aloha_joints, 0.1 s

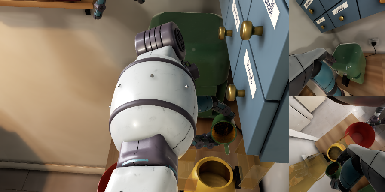R joints 138 68 -106 114 -104 99 64, 671 -485 302, 71 -49 -51, -57 3 -82, 49, tips 21 24 153, 29 95 154, 5 91 154. L joints 139 23 -88 100 -99 90 -103, 689 -82 451, 0 0 -100, -100 0 0, 119, tips 21 13 152, 30 -130 154, 6 -130 154. Torso joints 488. Camera 217 -758 879, 46 56 -69, 77 -64 -1
[2.424, 0.393, -1.533, 1.739, -1.734, 1.569, -1.798, 1.00, 0.021, 0.013, 0.152, 0.030, -0.130, 0.154, 0.006, -0.130, 0.154, 2.404, 1.195, -1.855, 1.986, -1.813, 1.724, 1.123, 0.41, 0.021, 0.024, 0.153, 0.029, 0.095, 0.154, 0.005, 0.091, 0.154, 0.488]

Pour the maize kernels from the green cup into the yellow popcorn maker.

[2.425, 0.394, -1.532, 1.740, -1.734, 1.569, -1.798, 1.00, 0.021, 0.013, 0.152, 0.030, -0.130, 0.154, 0.006, -0.130, 0.154, 2.388, 1.250, -1.820, 2.001, -1.801, 1.629, 1.212, 0.28, 0.024, 0.061, 0.143, 0.029, 0.070, 0.149, 0.006, 0.078, 0.150, 0.488]
